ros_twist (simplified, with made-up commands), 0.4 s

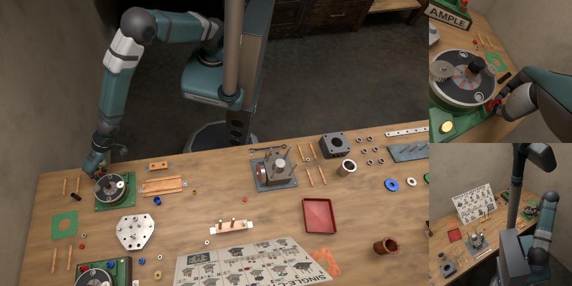R 349 570 62, 3 7 -100, 48 87 7, 0, tips 14 37 124, 16 59 125, 7 45 63. Base. Camera -208 810 1014, 15 -47 -87, -95 -30 -1

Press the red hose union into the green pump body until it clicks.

twist: {linear: {x: 0.000, y: 0.000, z: 0.000}, angular: {x: 0.00, y: 0.00, z: 0.00}}
gripper: {position: 0.007}
thumb: {thumb_x: 0.000, thumb_y: -0.010, thumb_z: 0.000}
index: {index_x: -0.001, index_y: 0.011, index_z: 0.001}
middle: {middle_x: 0.000, middle_y: 0.000, middle_z: 0.000}
cmd_vel: {linear: {x: 0.000, y: 0.000}, angular: {z: 0.000}}
